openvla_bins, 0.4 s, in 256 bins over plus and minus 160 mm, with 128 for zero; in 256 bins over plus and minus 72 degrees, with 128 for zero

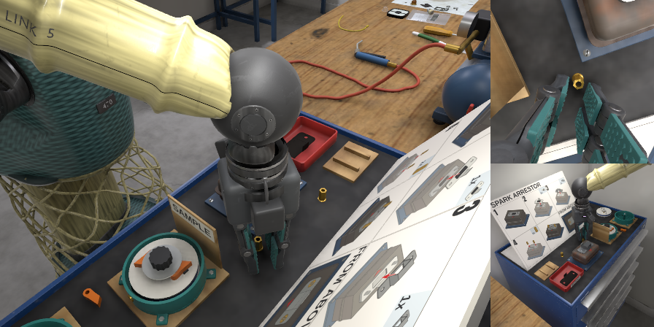R 22 112 485, 6 74 67, 98 -19 12, 20. Camera 438, -5 -74 -67

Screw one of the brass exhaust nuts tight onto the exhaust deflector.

128 128 129 128 128 128 1
